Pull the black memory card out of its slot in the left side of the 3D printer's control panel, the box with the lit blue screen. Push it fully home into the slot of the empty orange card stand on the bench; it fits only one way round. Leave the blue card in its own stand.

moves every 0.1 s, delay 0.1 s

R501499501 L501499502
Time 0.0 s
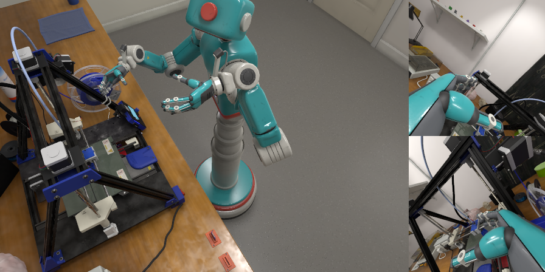C555 R427663413525498403404515475064t510492581i514569582m503570583r492570580l481569568e468697477 L480613360403502526526493596063t510508581i514431582m503430583r492430580l481431568e542654350

Rm500499500
Ri499500500m500487499r500493501l500499501
R501500502t500500499i497500499m500471490r500472496l501484505
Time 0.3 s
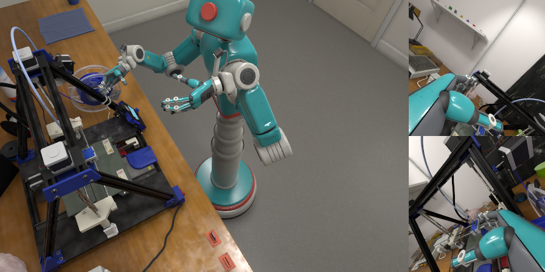C555 R427663413525498403404515475064t510492581i514569582m503566583r492568581l481568568e468697477 L480613360403502526526493596063t510508581i514431582m503430583r492430580l481431568e542654350

Ri496500498m501464475r501461481l504464497
Rt500500498i497500498m502474472r502467465l505460479
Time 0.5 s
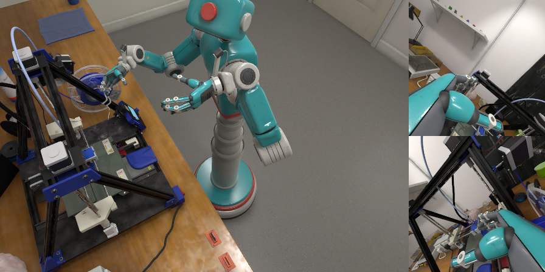C555 R427663413525498403404515475051t510493581i511568582m503540572r492542575l483550572e468697478 L480613360403502526526493596063t510508581i514431582m503430583r492430580l481431568e542654350

Rm501489480r501485469l503475470
Rr501497483l501493476
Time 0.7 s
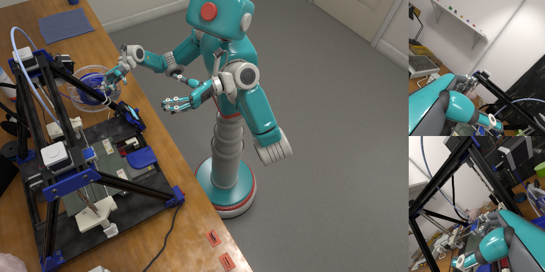C555 R427663413525498403404515475046t510493580i510568581m504530554r493526549l486525551e468697478 L481613360403502526526493596063t510508581i514431582m503430583r492430580l481431568e542654350

Rm500499495l500501490
Rr500500498l500501496
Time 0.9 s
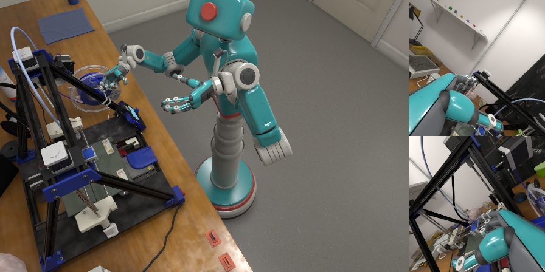C555 R427663413525498403404515475046t510493579i510569580m504529551r494527544l486526541e468697478 L481613360403502526526493596063t510508581i514431582m503430583r492430580l481431568e542654350

R502500498501499500500t500506497i500491494l500500498 L500501501502500500500
R505501494502497501500t500512493i500489493m500500499 L499504499504501500500
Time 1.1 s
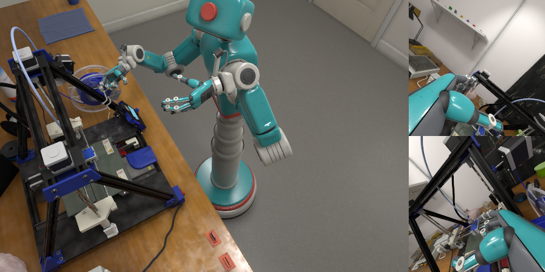C555 R428664412526499404405515474039t510497578i510562578m504529550r493527544l486526540e467697477 L480613360403502526526491596063t510508581i514431582m503430583r492430580l481431568e542654350

R509504486504494502500t500511493i500490493 L498508497510502500500
R514507477507490502500t500509495i501491497 L496512495516502499500
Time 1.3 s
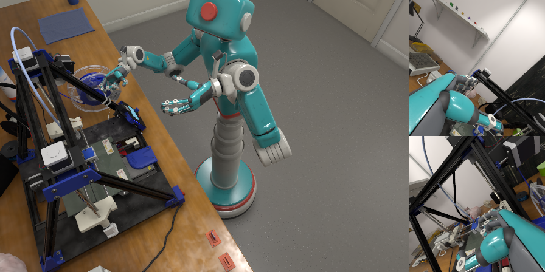C555 R429664410530501405405515471030t510503574i510558574m504529549r493527543l486526540e467696476 L480615359404500527527486595063t510508581i514431582m503430583r492430580l481431568e541656350

R521510469512486504500t500509498i501491499 L494518494523503498500
R529514463516482506500t501512500i501488500e487484486 L493523493528503498500
